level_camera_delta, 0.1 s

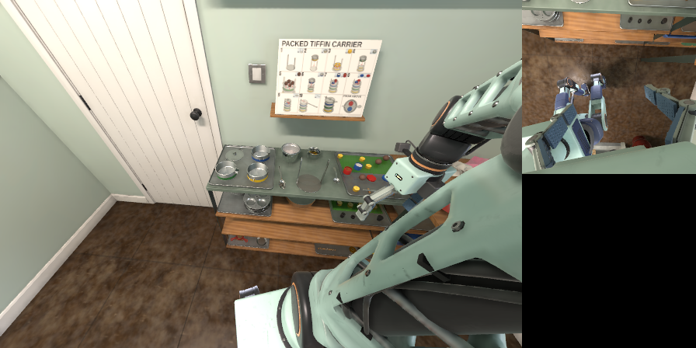R 346 420 276, 0 100 0, 98 0 20, 138. Base. Head -11 44. Camera 694, 0 70 72, 100 0 0

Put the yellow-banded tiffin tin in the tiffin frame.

R500500500500500500500 B522479497
